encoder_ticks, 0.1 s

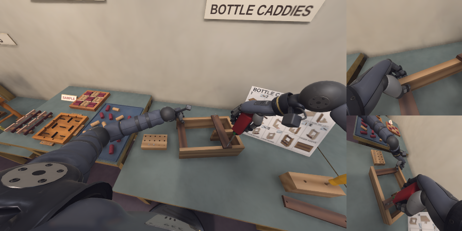R joints 87 54 -79 114 93 -62 -1, 487 -130 286, 0 0 -100, 48 88 0, 36, tips 15 21 124, 21 73 125, 3 71 125, -13 69 121, -27 68 109. L joints 41 37 -57 100 21 -64 88, 606 134 86, 17 -39 -90, -92 -40 0, 14, tips 15 -30 124, 21 -58 125, 5 -59 124, -12 -59 121, -28 -58 109. Torso joints 740. Base. Head 20 47. Camera 126 27 651, 64 23 -73, 34 -94 0
3038,2668,1153,3348,3107,1342,2031,36,15,21,124,21,73,125,3,71,125,-13,69,121,-27,68,109,2519,2465,1397,3183,2284,1318,3054,14,15,-30,124,21,-58,125,5,-59,124,-12,-59,121,-28,-58,109,740,0,0,2048,2274,2583

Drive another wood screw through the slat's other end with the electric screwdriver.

3033,2669,1151,3349,3102,1346,2031,21,17,56,112,20,52,120,4,61,122,-13,63,119,-27,69,109,2520,2465,1398,3182,2284,1317,3055,0,17,-46,118,21,-51,122,4,-56,123,-12,-56,120,-27,-56,109,740,0,0,2048,2274,2583
